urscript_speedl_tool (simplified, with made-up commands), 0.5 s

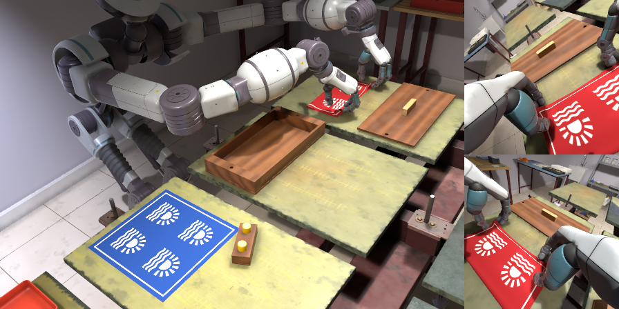R 312 825 1401, -3 94 34, 94 15 -31, 35, tips 21 30 153, 30 86 155, 6 85 155. L 458 832 1571, -15 98 13, -76 -20 62, 34, tips 21 -31 153, 30 -86 155, 5 -85 154. Base. Camera 863, -4 59 81, 100 7 0

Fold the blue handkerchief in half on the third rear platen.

right: speedl(in_tool([0.012, -0.006, -0.037, 0.00, 0.00, 0.00]), a=5)
right: rq_move(180)
right: set_thumb([0.000, 0.000, 0.000])
right: set_index([0.000, 0.000, 0.000])
right: set_middle([0.000, 0.000, 0.000])
left: speedl(in_tool([0.001, 0.008, -0.038, 0.00, 0.00, 0.00]), a=5)
left: rq_move(181)
left: set_thumb([0.000, 0.000, 0.000])
left: set_index([0.000, 0.000, 0.000])
left: set_middle([0.000, 0.000, 0.000])
set_base([0.000, 0.000, 0.000])
